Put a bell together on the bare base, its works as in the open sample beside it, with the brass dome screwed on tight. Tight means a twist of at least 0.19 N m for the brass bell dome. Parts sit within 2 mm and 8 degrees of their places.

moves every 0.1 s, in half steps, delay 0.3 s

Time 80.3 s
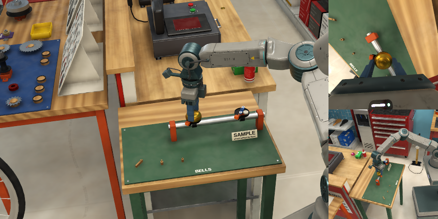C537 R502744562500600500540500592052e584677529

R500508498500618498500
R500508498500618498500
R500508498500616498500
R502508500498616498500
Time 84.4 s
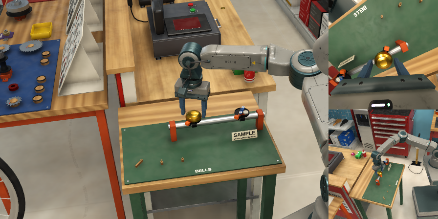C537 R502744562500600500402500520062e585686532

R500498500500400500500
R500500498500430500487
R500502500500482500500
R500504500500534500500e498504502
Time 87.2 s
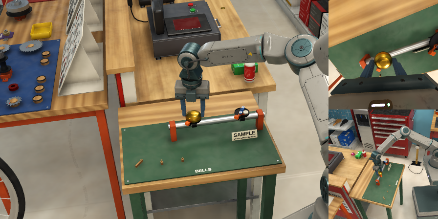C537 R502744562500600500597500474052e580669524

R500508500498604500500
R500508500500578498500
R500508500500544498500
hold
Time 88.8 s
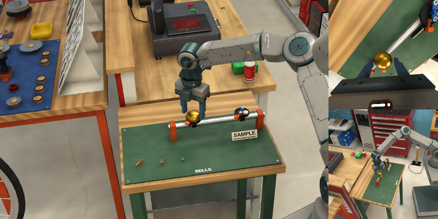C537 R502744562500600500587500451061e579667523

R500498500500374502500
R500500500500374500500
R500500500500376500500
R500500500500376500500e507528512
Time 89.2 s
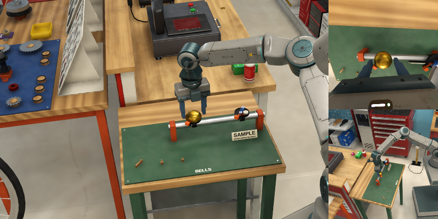C537 R502744562500600501594500534061e582672526

R500500500500376500500
R500500500500376500500
R500500500500376500500
R500500500500374500500e505528510
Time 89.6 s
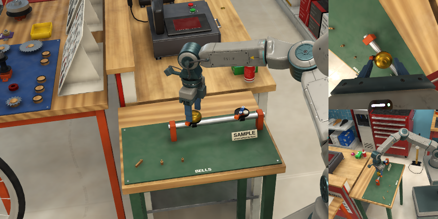C537 R502744562500600500535500594061e584677529

R500500500498374500500
R500502500498376500500
R500500500500376500500
R500500498500376502500e504522506
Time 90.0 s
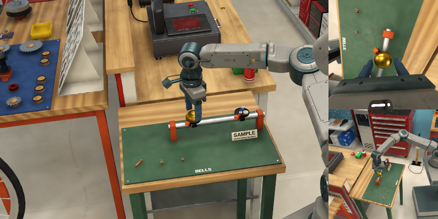C537 R502744562500600501451499587061e585682531

R500500500500374502500
R500502500500374500500
R500502500500376500500
R500500500500380500500e500520504
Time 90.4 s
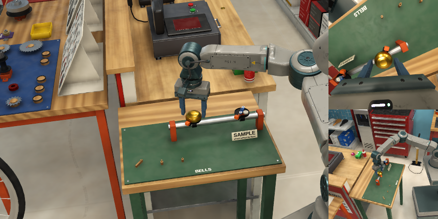C537 R502744562500600500402500520061e585686532

R500500500500400500500
R500500500500430500487
R500502500500482500500
R500502500500534500500
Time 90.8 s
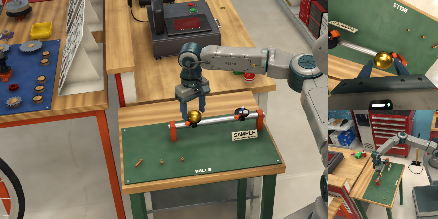C537 R502744562500600500421500439061e585690533

R500506500500582500500e498494500
R500506500500610500500
R500508500500624500500
R500508500500626498500e500488496
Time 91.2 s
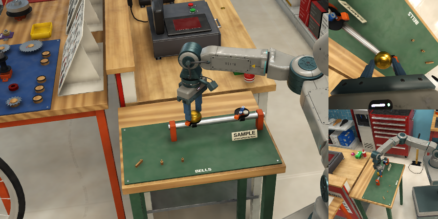C537 R502744562500600500434500425051e585691533

R500508500498628498500e496492498
R500508500498628500500
R500508500500628500500
R500508500500628498500
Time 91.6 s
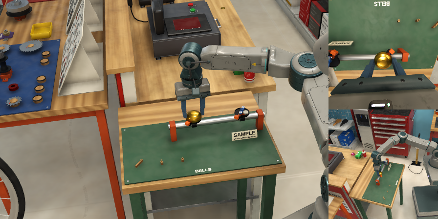C537 R502744562500600500400500493051e585688532

R500508500500628498500e496482494
R500508500500628500500e498486496
R500506500500626500500
R500506500500626500500
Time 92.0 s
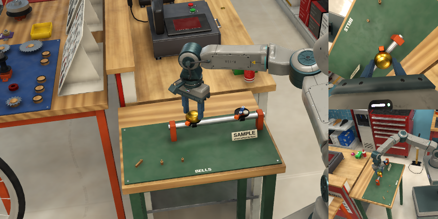C537 R502744562500600500430500572051e585684531

R500506500500628498500
R500506500498628498500
R500506500500628500500e494480492
R500506500500628500500
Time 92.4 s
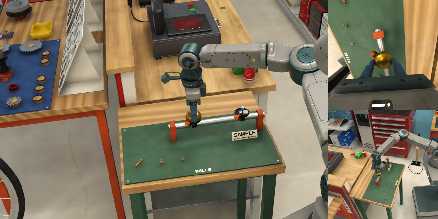C537 R502744562500600501509500600051e584680530

R500506500500628500500
R500506500498626498500
R500506500500626498500
R500506500500628498500e489478487
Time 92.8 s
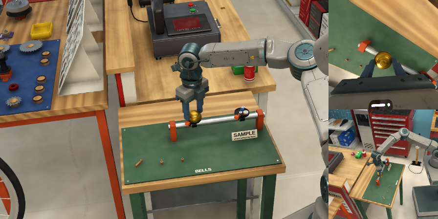C537 R502744562500600501582500557051e583675528

R502506500500628498500
R500506500500628500500
R500506500500628498500
R500506500500624498500
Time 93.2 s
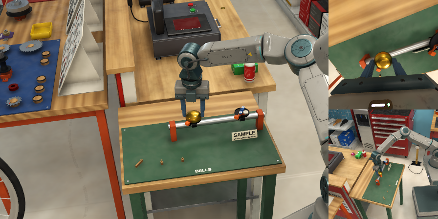C537 R502744562500600500597500475051e580669525

R500506500500604498500
R500506500500576500500
R500506500500544500500
hold
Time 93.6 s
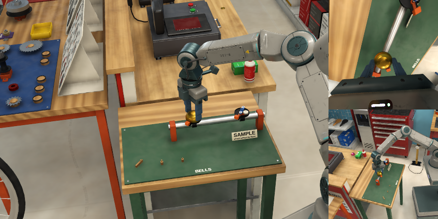C537 R502744562500600500544500410051e577664521

hold
hold
R500502500500478500510e510510509
R500498500500450500500
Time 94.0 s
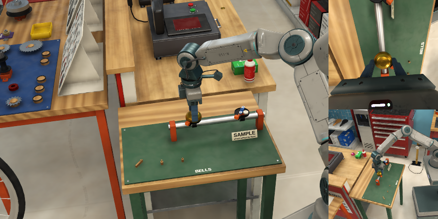C537 R502744562500600500511500401051e575661519

R502496500500416500500
R502496500500392500500
R500500498498378500500
R498502500500376502500
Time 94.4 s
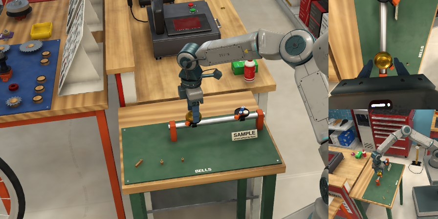C537 R502744562500600500526500403061e577663521

R500500500500376502500e517530517
R502498500500376500500
R500500500500376500500
R500500502500376500500
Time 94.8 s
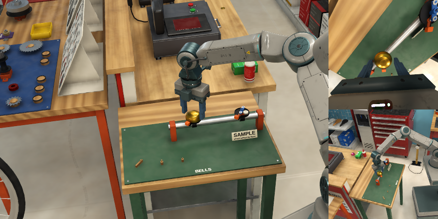C537 R502744562500600500587500451061e579667524

R500500500500374502500e513530515
R500500500500374502500
R500502500500376502500
R500500500500376500500
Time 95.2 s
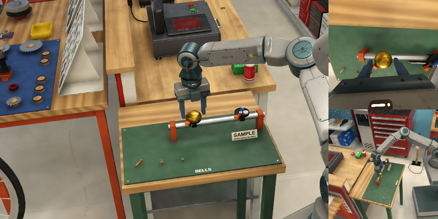C537 R502744562500600500594500534061e582673526

R500500500500376500500e505528512
R500500500500376500500
R500500500500376500500
R500500498500374500500
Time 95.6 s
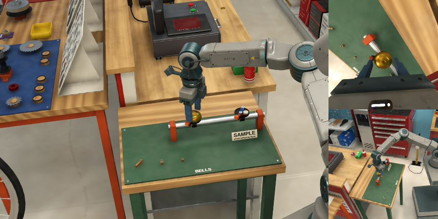C537 R502744562500600500535500594061e584678529

R500500498500374500500e504526508
R500500500500376502500
R500500502500376502500
R500500500500376500500
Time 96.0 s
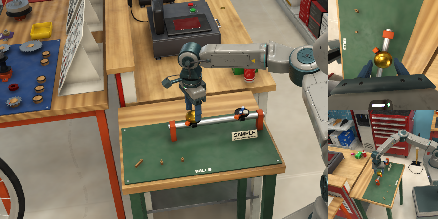C537 R502744562500600500452500587061e585682531

R500502500500374500500e498522506
R500502500500374500500
R500502500500376500500
R500500500500380500500
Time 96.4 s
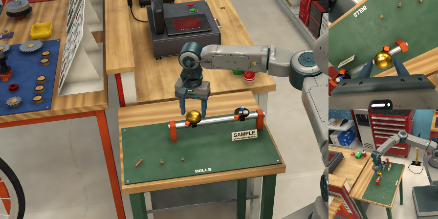C537 R502744562499600500402499520061e586687532

R500500498500400500500e498516504
R500500500500428500487
R500502500500482500500
R500502500500534500500
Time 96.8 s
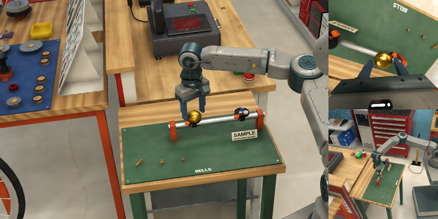C537 R502744562500600500421500439061e585690533

R500504500500582500500
R500506500500610498500e498490498
R500506500500624498500
R500508500500626500500
